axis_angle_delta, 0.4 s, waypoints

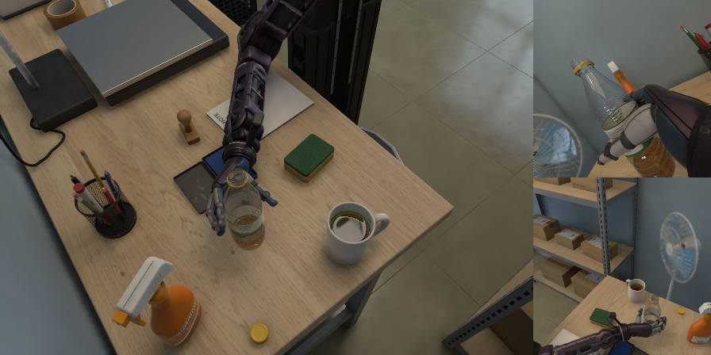R 310 -589 1001, 99 -9 -10, -7 -98 20, 81, tips 13 -12 103, 17 89 104, 3 90 106, -11 89 102, -23 88 86. Camera 614 -728 1601, -47 29 -83, 59 80 -6

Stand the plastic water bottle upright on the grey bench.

position: -4.6 0.2 0.9; rotation: 0.12 -0.04 0.99 0.5; thumb: 0.0 0.1 0.1; index: 0.0 0.0 0.0; middle: 0.0 0.0 0.0; ring: 0.0 0.0 0.0; little: 0.0 0.0 0.0
